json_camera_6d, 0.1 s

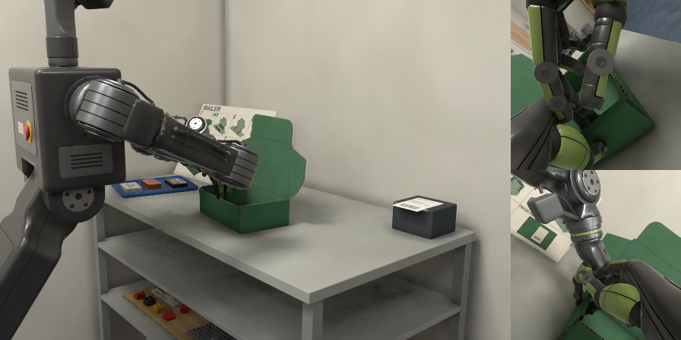R -163 19 1533, 28 80 53, 66 -56 49, 5, tips 55 74 105, 30 100 125, 7 88 133, -12 53 107, -21 41 81. L -99 69 1588, 19 97 13, -51 -2 86, 7, tips 15 -37 123, 24 -59 125, 4 -59 124, -10 -43 56, -22 -42 51. Base. Camera 442, 0 -98 -20
{"right": {"position": [-0.163, 0.019, 1.533], "rotation": [-0.692, -0.214, 0.690, 0.664, -0.563, 0.491], "gripper": 0.005, "thumb": [0.055, 0.074, 0.105], "index": [0.030, 0.100, 0.125], "middle": [0.007, 0.088, 0.133], "ring": [-0.012, 0.053, 0.107], "little": [-0.021, 0.041, 0.081]}, "left": {"position": [-0.099, 0.069, 1.588], "rotation": [-0.837, 0.229, -0.497, -0.514, -0.019, 0.857], "gripper": 0.007, "thumb": [0.015, -0.037, 0.123], "index": [0.024, -0.059, 0.125], "middle": [0.004, -0.059, 0.124], "ring": [-0.010, -0.043, 0.056], "little": [-0.022, -0.042, 0.051]}, "base": [0.000, 0.000, 0.000]}

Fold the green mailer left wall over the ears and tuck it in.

{"right": {"position": [-0.157, 0.014, 1.535], "rotation": [-0.685, -0.219, 0.695, 0.667, -0.572, 0.477], "gripper": 0.028, "thumb": [0.057, 0.104, 0.073], "index": [0.030, 0.142, 0.098], "middle": [0.006, 0.153, 0.103], "ring": [-0.018, 0.144, 0.099], "little": [-0.041, 0.118, 0.090]}, "left": {"position": [-0.102, 0.074, 1.584], "rotation": [-0.843, 0.228, -0.487, -0.505, -0.022, 0.863], "gripper": 0.000, "thumb": [0.020, -0.064, 0.111], "index": [0.021, -0.042, 0.118], "middle": [0.005, -0.044, 0.116], "ring": [-0.010, -0.043, 0.056], "little": [-0.021, -0.042, 0.051]}, "base": [0.000, 0.000, 0.000]}
